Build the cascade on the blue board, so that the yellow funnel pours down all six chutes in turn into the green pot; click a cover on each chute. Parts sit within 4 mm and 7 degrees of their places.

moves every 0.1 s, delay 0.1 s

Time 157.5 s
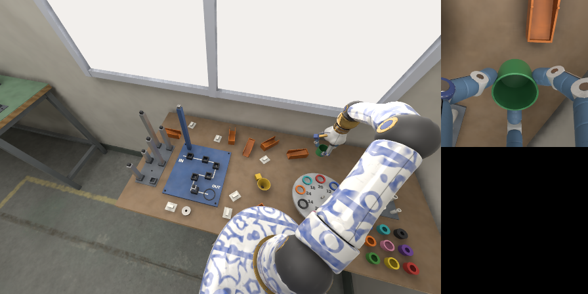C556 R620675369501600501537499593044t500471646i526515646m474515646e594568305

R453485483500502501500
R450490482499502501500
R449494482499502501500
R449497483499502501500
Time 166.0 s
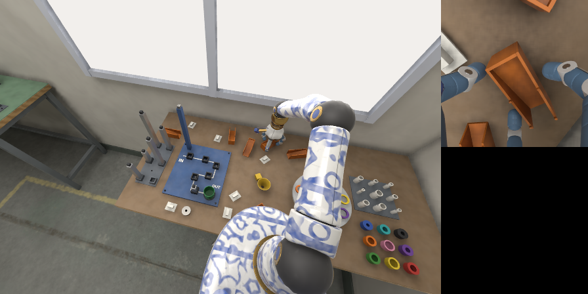C556 R566695390500600500548500588069t500458647i537521647m463522646e570581327

Rt500503500i497499500m502499500
Rt500508500i493496500m507496500
Rt500512500i489494500m510494500
Rt500511500i490494500m510494500
Rt500503499i497498499m503498499
Rt500504498i493496497m506497498
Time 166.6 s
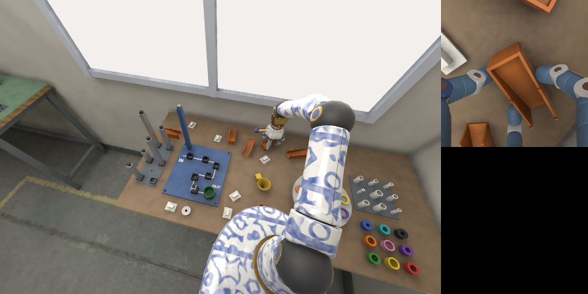C556 R566695390500600500548500588050t500468647i529517647m471516646e570581327

R500498500t500506497i489494495m508496497
R499488499500501500500t500506498i490494496m508497498
R498476498500502501500t500506499i490493497
R494468496500504501500m507500499
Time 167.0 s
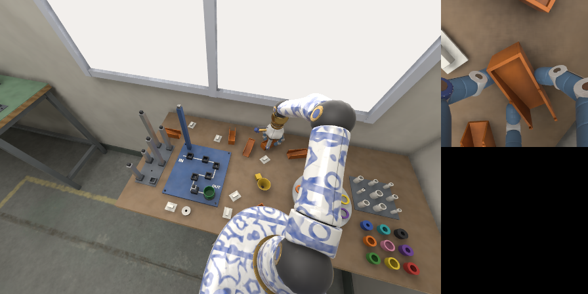C556 R566693390500600500548500588045t500470645i528517646m473513645e570580326

R489466492500506500500
R482469488500507500500
R476473484500507500500
R469476479499508500500
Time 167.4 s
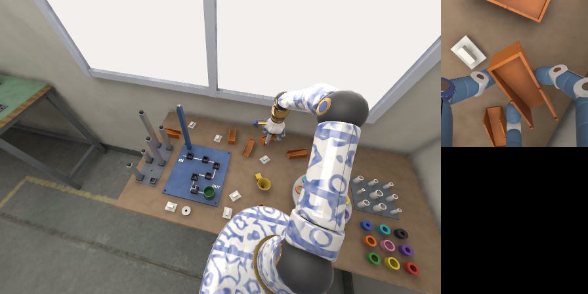C556 R561679387500600501555500583045t500471646i528517646m474514646e567568321

R463479474499509500500m507501498
R459485472499509500500
R457488471500509500500
R456491470500509500500
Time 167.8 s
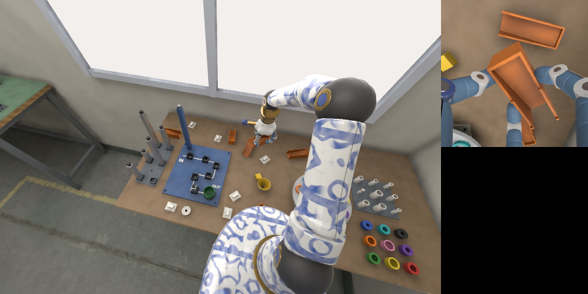C556 R546671376500600500565500576045t500471646i529516647m475514645e558556314

R456494469499509501500i489494496m505497498
R456496470499509501500e480488488
R456496471499509501500e480489488
R455496470499509500500e477490488
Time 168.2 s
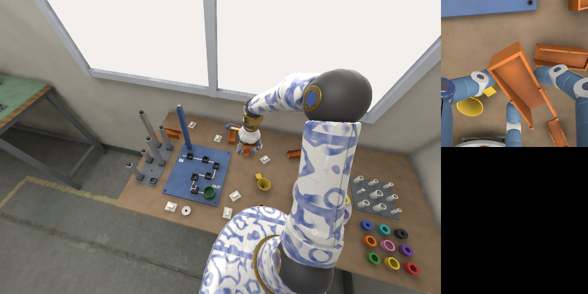C556 R524668361500600500576500565044t500471646i528517646m475512645e545547306

R455496470499509500500t500505498i490493497m507500498
R456497470500509501500
R456497470500509501500
R456496470500510500500
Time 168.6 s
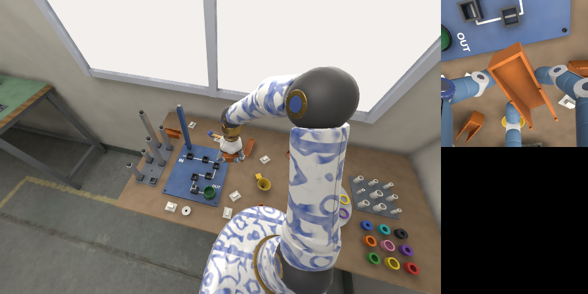C556 R505666347500600500584500554043t500472645i528517646m475512645e535544300

R455496470499510500500
R455497470499509501500t500504499m506501499
R457499470500509500500
R460502472500508500500
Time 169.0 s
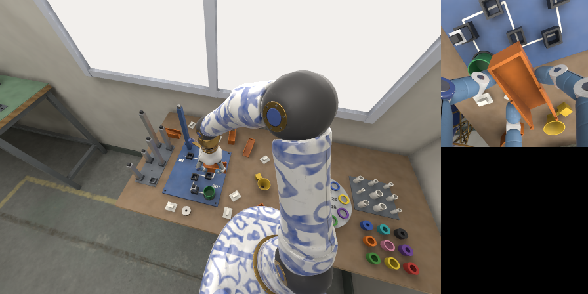C556 R486665334500600499591500541044t500472645i529517647m475513645e524543295

R464505475500507501500
R472508481499506501500
R479511485499505500500
R487514491500504500500
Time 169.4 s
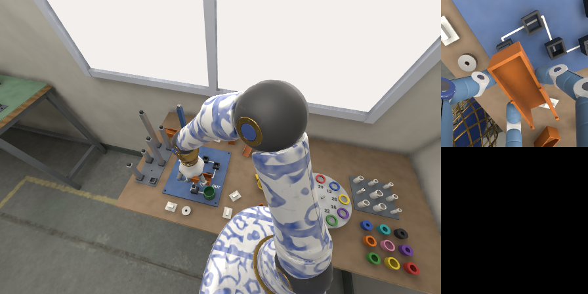C556 R472668324500600499595500531044t500472645i529517647m475513645e515545293

R494515496
R499510499i490492497m507502499
hold
hold
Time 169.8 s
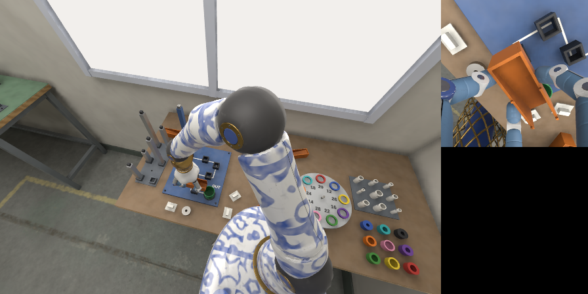C556 R470673322501600499596500528044t500472645i529516647m476513645e512547294

Ri488494496m504497498
R500500500
R499502498502502499500
R499503497504503498500
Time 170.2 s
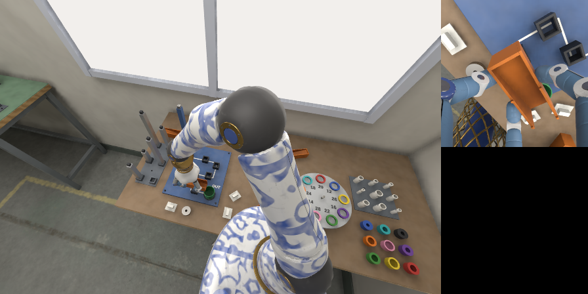C556 R470673322501600499596500528043t500472645i529517647m476512645e511547294

R499504498i490493497m505501499
R500505500
R500505500
R500504500
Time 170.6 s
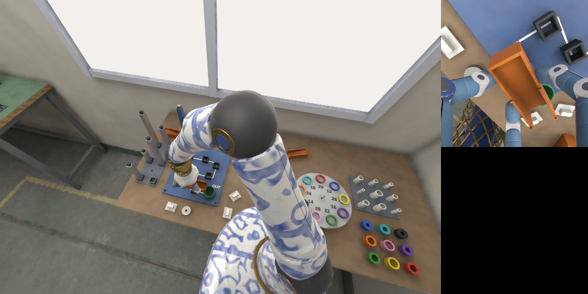C556 R470675321502600502597497526043t500472645i529517647m476512645e509548293

R500505500
R500507500
R500507500
R500505500
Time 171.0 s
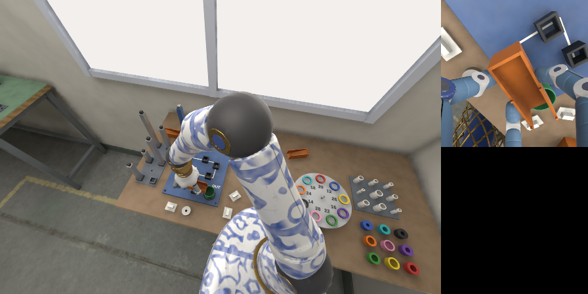C556 R469678321502600502597497526043t500472645i529517647m476512645e508549294

R500503500
hold
hold
Rt500502499i495496498m503501499
Rt500499500i499500500m500499500
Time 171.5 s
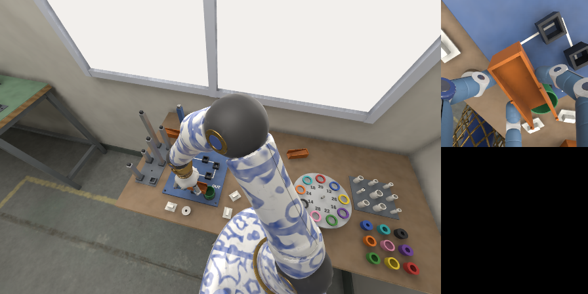C556 R469679321502600502597497526043t500472645i529517647m476512645e507550294

Ri501500500m499500500
Rt500498500i501501500m498501500
Rt500498500i502501500m498502500
Rt500497500i502501500m497502500
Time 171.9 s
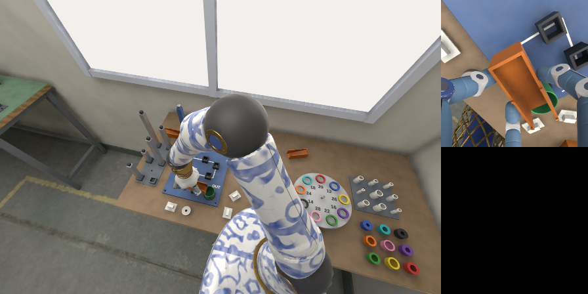C556 R469679321502600502597497526047t500470645i531518647m475512645e507550294

Rt500491501i506503500m492506501
Rt500491501m492506502
Rt500493501i503501500m493505502
Rm496503501
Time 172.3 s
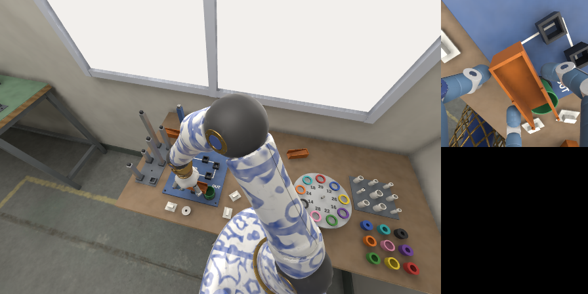C556 R469680321502600502597497526062t500462646i536521647m467518646e507550294

Rt500498500
hold
R500494500i499500500m500501500
R500484500e510492496
R499478499500499500500e513489494
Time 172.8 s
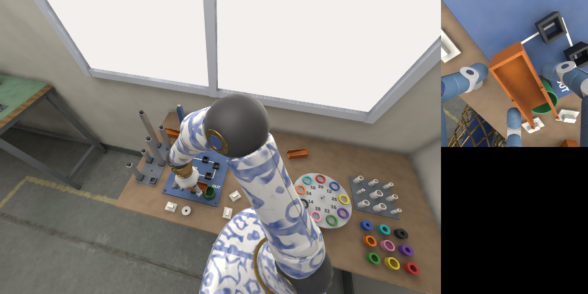C556 R469679321502600502597497526066t500459646i536520647m465520647e508549294

R498477498500496500500
R492481495499494500500
R486487491499493500500
R479493487499491500500
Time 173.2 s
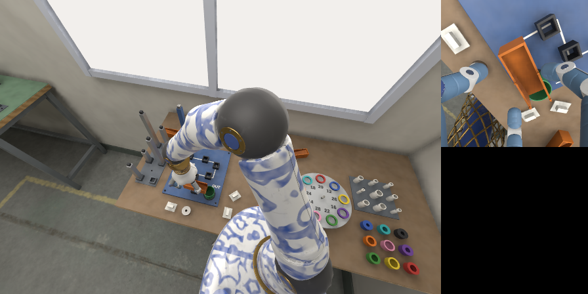C556 R467669320502600502595498532066t500459646i535520647m465520647e512545291

R472498482499488500500
R469503481499487500500
R472508482499488500500
R476514485499488501500
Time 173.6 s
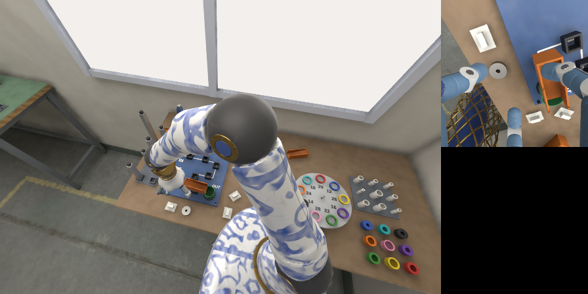C556 R455669312502600501588498548066t500459646i535520647m465520647e506548290

R480520487500489501500
R485525491500489501500
R490528493499489501500
R495527496499490501500
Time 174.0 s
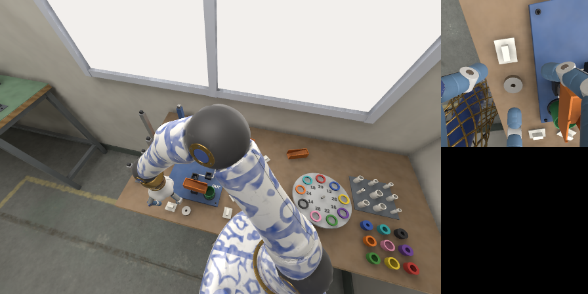C555 R448678307501600501578499563066t500459646i535520647m465520647e498555293

R498522498500492501500
R499515499500495501500
hold
hold
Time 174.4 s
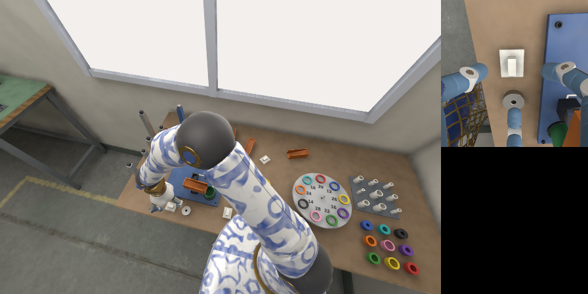C556 R446687306500600500571500570066t500459646i535520647m465520647e495559295

R501499500500500500500
hold
R501505499t500505500i495497500m505497500
R502513496t500511500i490494500m510494500
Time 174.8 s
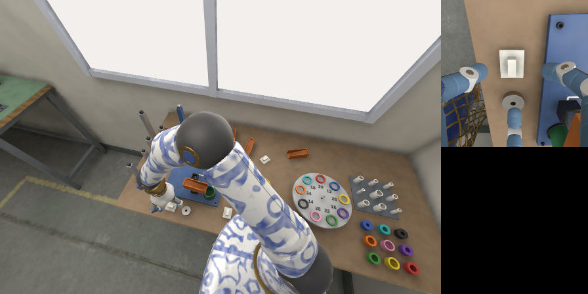C556 R446687306500600500571500570064t500460646i534520647m466520647e494560295

R502518496t500512500i489494500m511494500
R501518498t500512500i489494500m511494500
R500516499t500503500i498499499m502499499
R501513500t500504499i493496498m506496498
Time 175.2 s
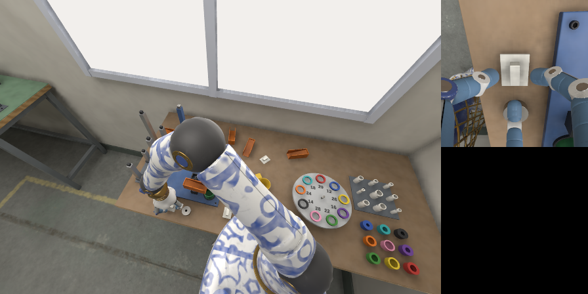C556 R447694305500600500571500570038t500473647i523514647m477513647e492563295

R500507500t500502500i497498500m502499500
R500503500t500504500i497498500m503498500
Rt500504501i498499501m503499501
Rt500502499i497498499m503498499
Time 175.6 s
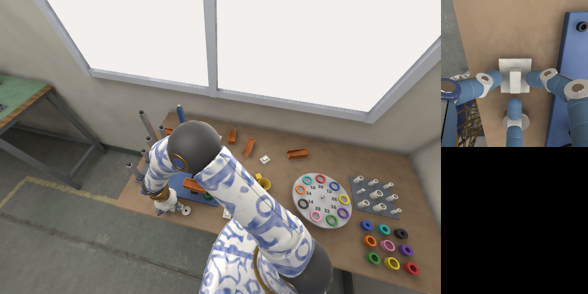C556 R447697305500600500571500570031t500477646i520511646m480512646e490566296

Rt500505498i492495497m507496497
Rt500505500i496498500m503498500
Rt500509501i493496501m506496501
Rt500499501i500500501m500500501
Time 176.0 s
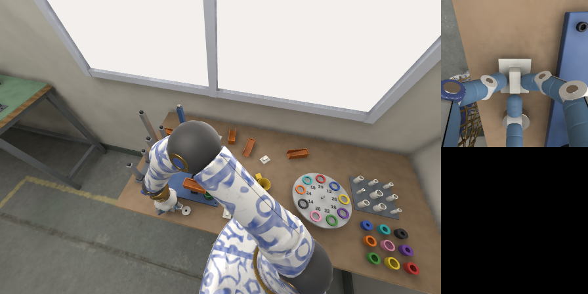C556 R447697305500600500571500570017t500484646i514508646m485508646e490566296

Rt500504498i493496497m507496497
Rt500505497i492495495m508496496
Rt500507498m508496497
Ri493496497m506497498
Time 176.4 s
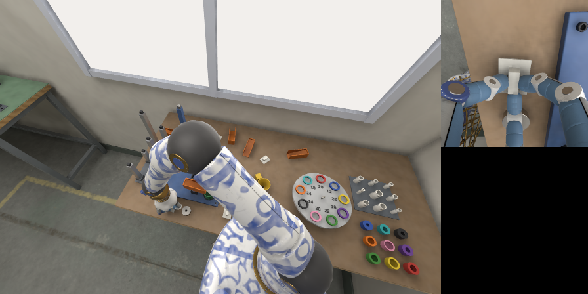C556 R447697305500600500571500570011t500485646i511506645m489507645e490566296

hold
Rm505496497
hold
R501493500e506497504
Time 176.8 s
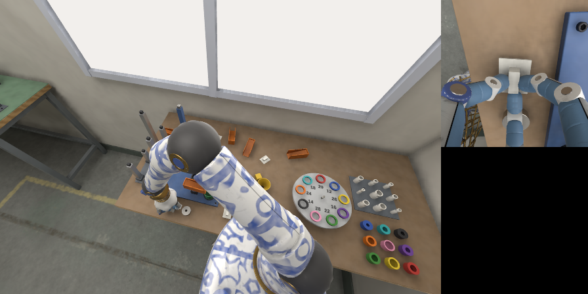C556 R447697305500600500571500570011t500485646i511507646m489506645e490566296

R501483500e511490502
R503472501e515482498
R505463503499500500500e520476495
R510459506e525474495
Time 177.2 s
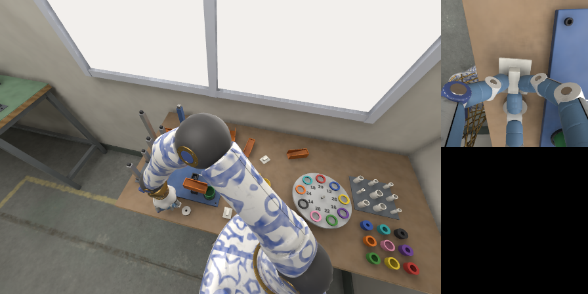C556 R448686306500600500571500570011t500485646i511507646m489506645e496558295

R517460508e529474495
R523465511500499499500e531477496
R529470514e531479497
R534475517
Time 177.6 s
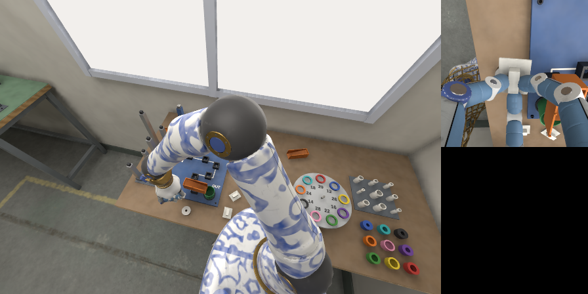C556 R458670310500600500571500571011t500485646i511507646m489506645e510547293

R538480519499499500500
R537486519
R533492517500499499500
R527498513
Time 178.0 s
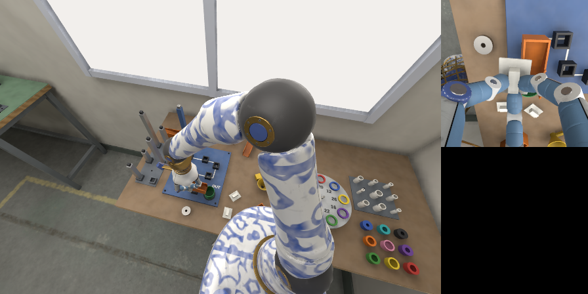C556 R473664319500600499570501572011t500485646i511507646m489506645e522542292

R521505510t500506497i494495497
R514510507
R507515503
R502513501
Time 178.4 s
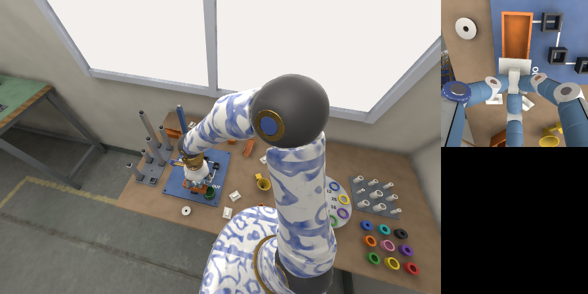C556 R479668322500600499569500572011t500485646i511506646m489506645e523543294

hold
R500501500
hold
hold
R500501500500498503500
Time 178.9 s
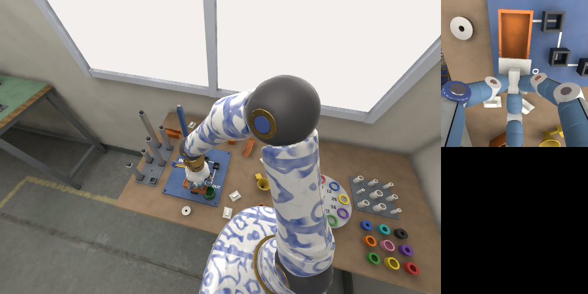C556 R480670322500600499569500572011t500485646i511506646m489506645e522543295

R500503500500497505500
R501504500
R501505500
R500505500
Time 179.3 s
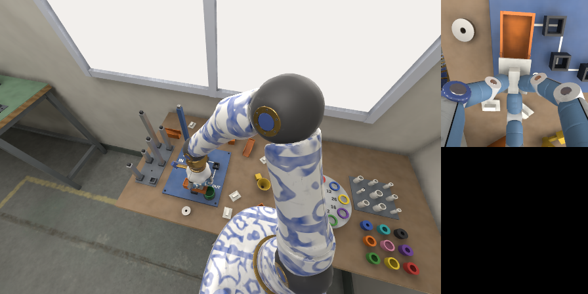C556 R479671322496600499567503574011t500485646i511506646m489506645e524543296

R500505500
R500504500
R500504500
R500506500500500501500
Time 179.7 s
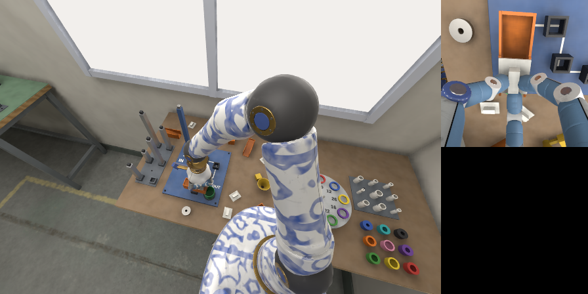C556 R480673322496600499567503574011t500485646i511506646m489506645e523545297

R500508500
R500510500500500501500
R499512500500500501500
R499514500
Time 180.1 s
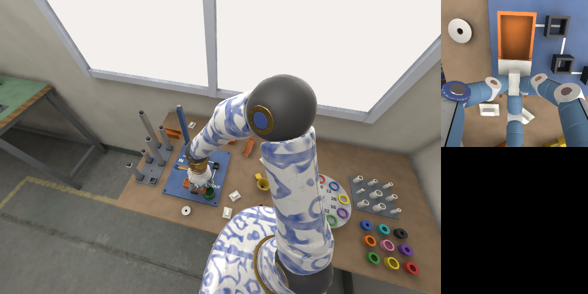C555 R480675322494600500567504574010t500487645i510507645m489507645e523545299

R498515501
hold
hold
R497509501
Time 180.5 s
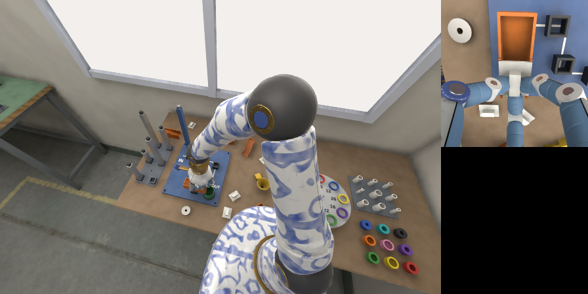C555 R479675322493600500567505574010t500487644i510508644m489508644e522545299

R497503501
R497499501499500498500
R498495500
R499494500
